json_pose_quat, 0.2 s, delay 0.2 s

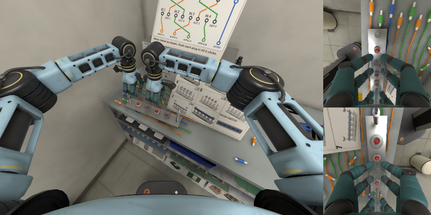R 501 27 144, -1 0 -100, -90 43 1, 16, tips 19 -16 130, 19 16 130, -19 16 130, -19 -16 130. L 554 138 142, 0 -1 -100, 90 -43 0, 16, tips 19 16 131, 19 -16 130, -19 -16 131, -19 17 130. Base. Head 0 52. Camera 130 1 553, 61 0 -79, 0 -100 0
{"right": {"position": [0.501, 0.027, 0.144], "rotation": [0.003, 0.533, -0.846, -0.002], "gripper": 0.016, "thumb": [0.019, -0.016, 0.130], "index": [0.019, 0.016, 0.130], "middle": [-0.019, 0.016, 0.130], "ring": [-0.019, -0.016, 0.130]}, "left": {"position": [0.554, 0.138, 0.142], "rotation": [0.001, 0.845, 0.534, -0.003], "gripper": 0.016, "thumb": [0.019, 0.016, 0.131], "index": [0.019, -0.016, 0.130], "middle": [-0.019, -0.016, 0.131], "ring": [-0.019, 0.017, 0.130]}, "base": [0.000, 0.000, 0.000], "head": [0.000, 0.908]}

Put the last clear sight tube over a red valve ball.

{"right": {"position": [0.500, 0.027, 0.087], "rotation": [0.001, 0.537, -0.844, -0.001], "gripper": 0.001, "thumb": [0.018, -0.008, 0.127], "index": [0.020, 0.002, 0.125], "middle": [-0.018, 0.003, 0.125], "ring": [-0.018, -0.002, 0.125]}, "left": {"position": [0.553, 0.137, 0.086], "rotation": [0.003, 0.845, 0.534, -0.002], "gripper": 0.000, "thumb": [0.018, 0.007, 0.128], "index": [0.020, -0.003, 0.124], "middle": [-0.018, -0.002, 0.125], "ring": [-0.018, 0.003, 0.124]}}
